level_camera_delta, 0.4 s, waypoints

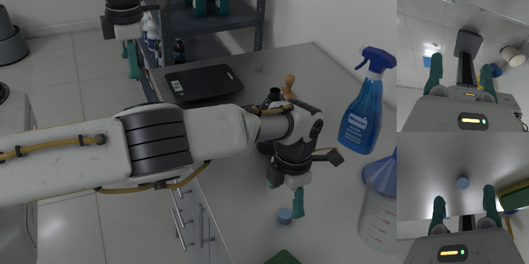R 164 617 560, 0 100 0, 38 0 -92, 72. L -142 393 721, 0 100 0, 30 0 -96, 72. Camera 686, -1 62 78, 100 2 0

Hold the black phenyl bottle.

R500516498500500499481 L517519505504501485500
